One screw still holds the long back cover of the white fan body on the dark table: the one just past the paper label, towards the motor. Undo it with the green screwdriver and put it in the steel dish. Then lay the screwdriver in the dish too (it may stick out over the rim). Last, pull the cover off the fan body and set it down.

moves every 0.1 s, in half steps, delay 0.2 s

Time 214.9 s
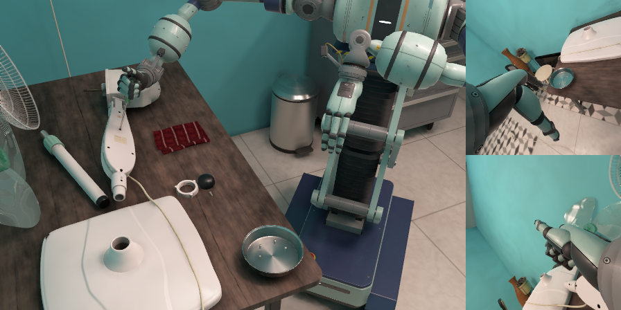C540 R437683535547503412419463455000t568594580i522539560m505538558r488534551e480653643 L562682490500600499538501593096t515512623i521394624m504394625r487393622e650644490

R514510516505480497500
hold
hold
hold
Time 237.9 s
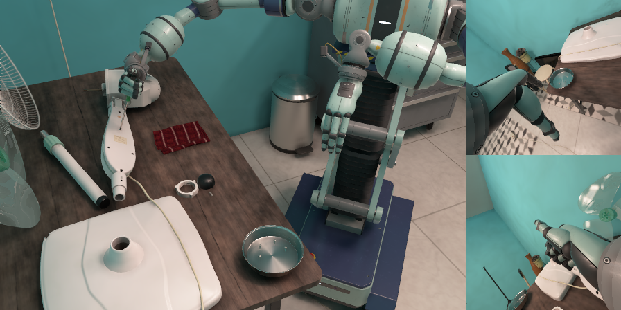C540 R442685539570511430436467431000t568594580i522539560m505538558r488534551e480660642 L562682490500600499538501593096t515512623i521394624m504394625r487393622e650645490

hold
R504508509
hold
R504508509499496496500
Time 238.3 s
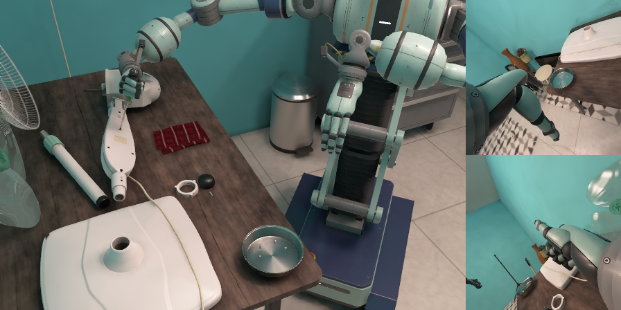C540 R443685541577514438444470423000t568594580i522539560m505538558r488534551e480664639 L562682489500600499538501593096t515512623i521394624m504394625r487393622e650645490

R507508514503486497500
R511510520507474498500
R515512521510468501500
R515514521510468501500
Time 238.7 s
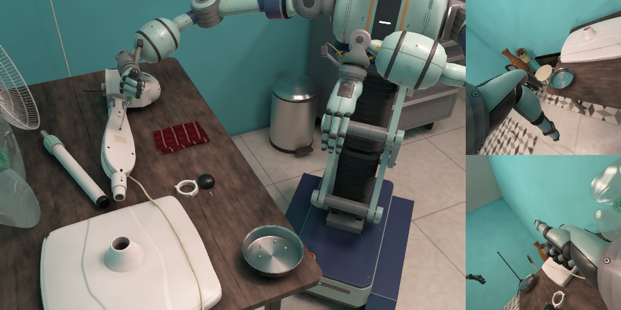C540 R444686542581516444449471419000t568594580i522539560m505538558r488534551e480666638 L562682490500600499538501593096t515512623i521394624m504394625r487393622e650645490

R512512516506478500500
hold
hold
hold
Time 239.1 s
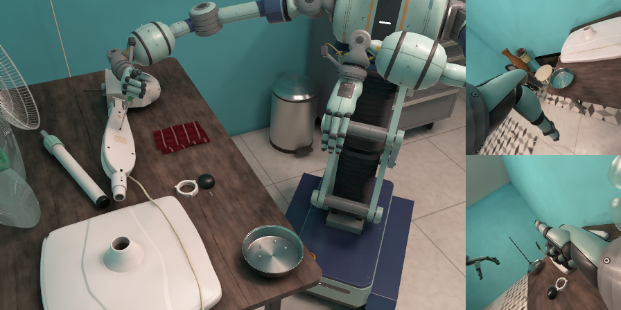C540 R446687545589521460465475410000t568594580i522539560m505538558r488534551e479670629 L562682489500600499538501593096t515512623i521394624m504394625r487393622e650645490

R513512514504484501500
R521518522509472506500
R523520523510466509500
R523520523511468507500
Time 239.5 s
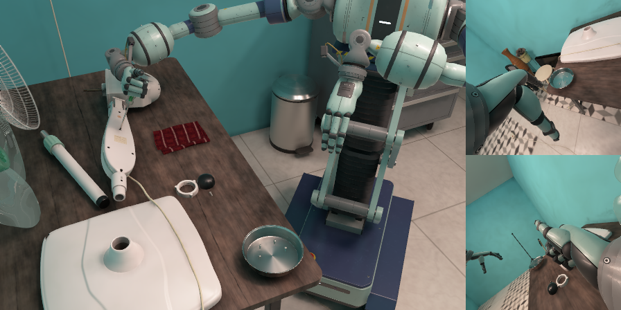C540 R447688547591524467472476407000t568594580i522539560m505538558r488534551e479670627 L562682490500600499538501593096t515512623i521394624m504394625r487393622e650645490

R518514517508478502500
R512508511504490499500
hold
hold
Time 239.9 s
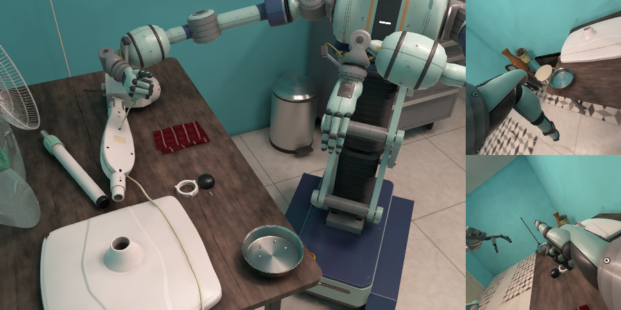C540 R450690550594532485491481402000t568594580i522539560m505538558r488534551e478670617 L562682489500600499538501593096t515512623i521394624m504394625r487393622e650645490

R505496505
R501486504
R503482503499502496500
R508480500497508495500
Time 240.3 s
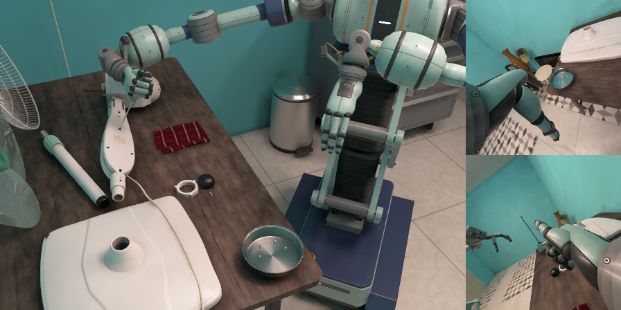C540 R449690551594532485491481402000t568594580i522539560m505538558r488534551e478670616 L561682490500600499538501593096t515512623i521394624m504394625r487393622e650645490

R498474491490530491500e498496547
R483470479484550483500e504488573
R479476478479558484500e505480576
R482486481480556491500
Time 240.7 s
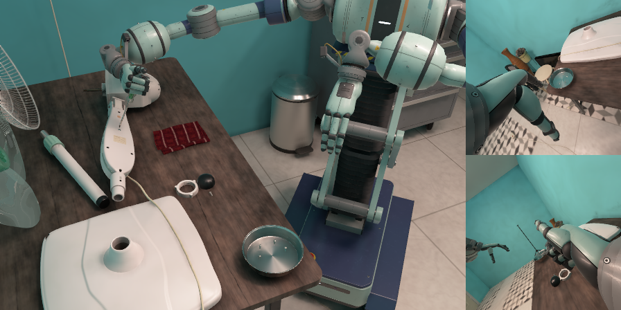C540 R447685547592525471476478406000t568594580i522539560m505537558r488534551e478668622 L561682489500600499538501593096t515512623i521394624m504394625r487393622e650645490

R486490482483554495500
R488492482485554496500
R488492489485552496500
R487490493485548496500
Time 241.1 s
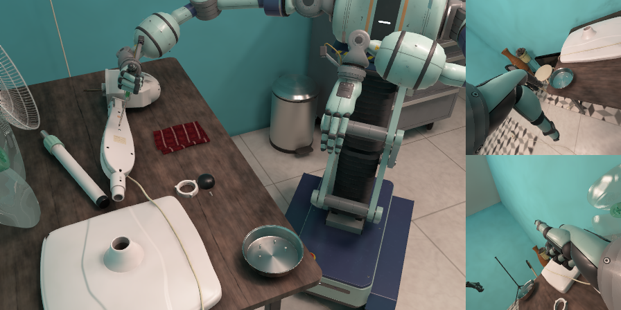C540 R442681540574512434439468427000t568594580i522539560m505537558r488534551e479659639 L561682489500600499538501593096t515512623i521394624m504394625r487393622e650644490

R487490493484546498500
R484492490484548498500
R482492491484548498500
R478490496484550498500
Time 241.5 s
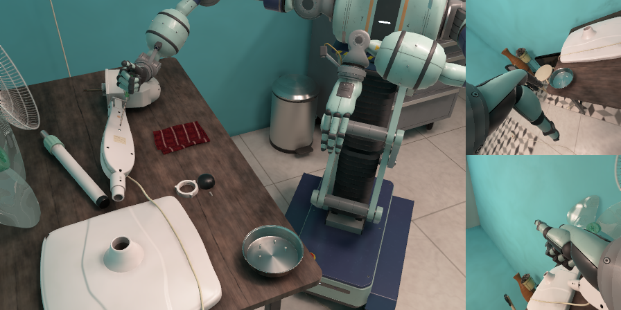C540 R437680536545501411417463458000t568594580i522539560m505537557r488534551e480649644 L561682490500600499538501593096t515512623i521394624m504394625r487393622e650644490

R477490500482554497500
R477490500482556497500
R473486501480562497500
R464484509474576497500e506620470
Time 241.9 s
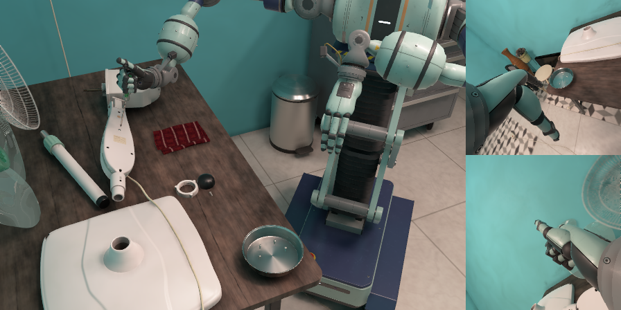C540 R430677534508488401407462497000t568594580i522539560m505537557r488534551e480649644 L561682490500600499538501593096t515512623i521394624m504394625r487393622e650644490

R458488518470590496500
R456492532469600494500
R459486539466604495500
R470490544468602496500
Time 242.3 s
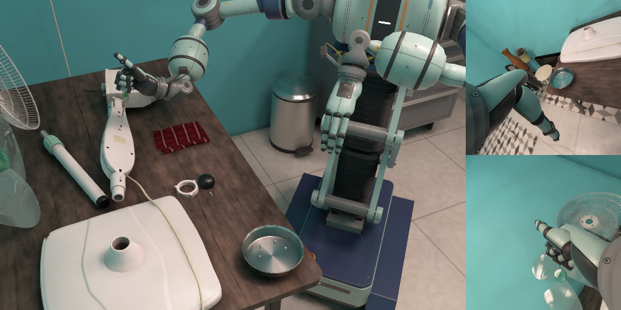C540 R420674537452470418423470556000t568594580i522539560m505537557r488534551e481668640 L561682490500600499538501593096t515512623i521394624m504394625r487393622e650645490

R480492544469596494500e537576328
R489494543472584495500e532532337
R498494539478570498500e533512351
R502496538480562499500e539502359
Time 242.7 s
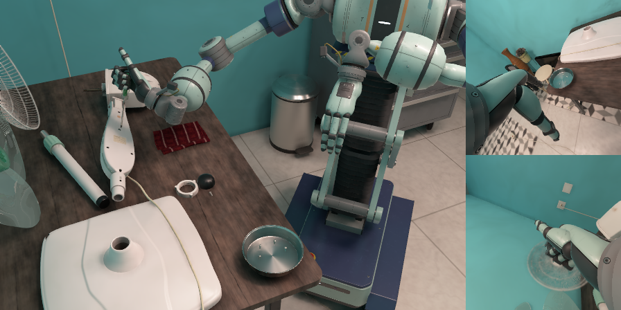C540 R411672548410462479481492598000t568594580i522539560m505537557r488534551e488692614 L561682489500600499538501593096t515512623i521394624m504394625r487393622e650645490

R502498538482558497500e539484359
R506502531485548496500e531462376
R510504525488540497500e522442392
R510502523490532497500
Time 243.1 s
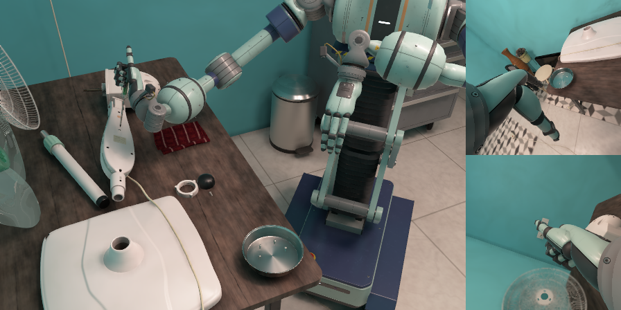C540 R411672557410464526526506596000t568594580i522539560m505537557r488534551e494694589 L561682490500600499538501593096t515512623i521394624m504394625r487393622e650645490

R508502517494518498500
R507502512
R505502512
hold
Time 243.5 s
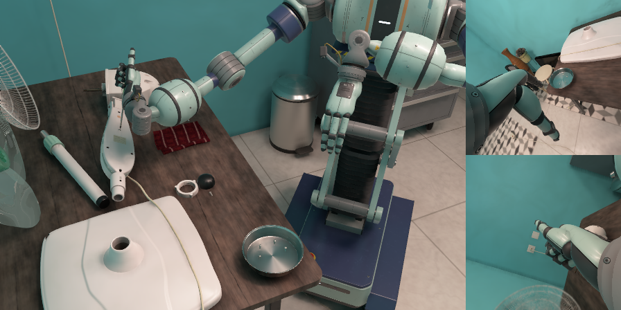C540 R411674560417467544544510589000t568594580i522539560m505537557r488534551e496685575 L561682489500600499538501593096t515512623i521394624m504394625r487393622e650644490

R508498510
hold
hold
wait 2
R508498510
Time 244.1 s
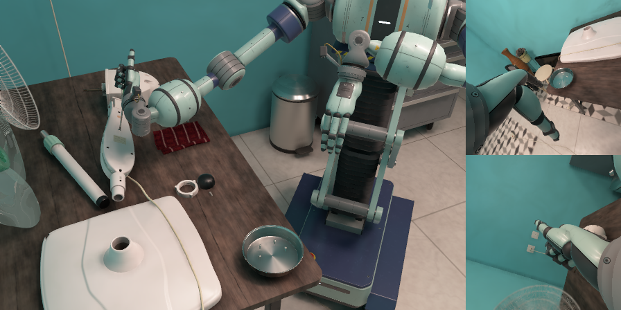C540 R411675560417467544543510589000t568594580i522539560m505537557r488534551e496685575 L561682489500600499538501593096t515512623i521394624m504394625r487393622e650644490

R507500512
R508500510
hold
R510498511
R510498511499502502500
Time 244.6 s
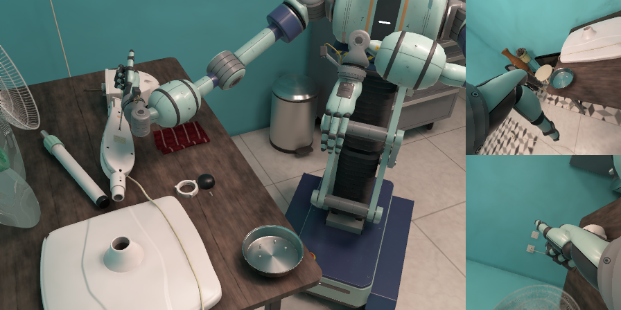C540 R410676560417467544543510589000t568594580i522539560m505537557r488534551e496684574 L561682489500600499538501593096t515512623i521394624m504394625r487393622e650644490

hold
R512498511
hold
hold
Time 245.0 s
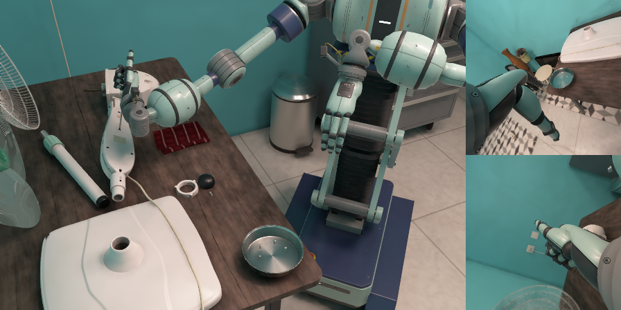C540 R410676560417468545544510589000t568594580i522539560m505537557r488534551e496682572 L562682490500600499538501593096t515512623i521394624m504394625r487393622e650644490

R511500513499500502500
R510502511499498502500
R508504508501494502500
R507506506501490502500
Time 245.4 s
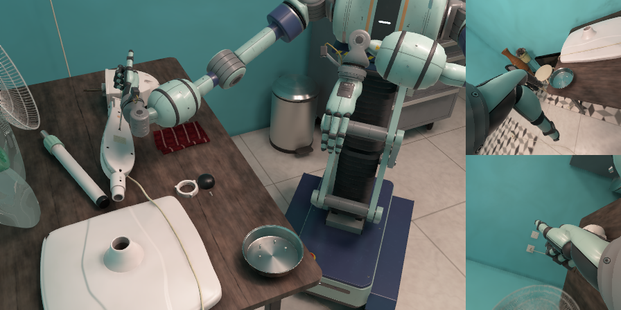C540 R410676560416468544544510589000t568594580i522539560m505537557r488534551e496683573 L562682490500600499538501593096t515512623i521394624m504394625r487393622e650644490

R506506500505482503500
R506508493507474504500
R504508486511464505500
R503506480513456505500
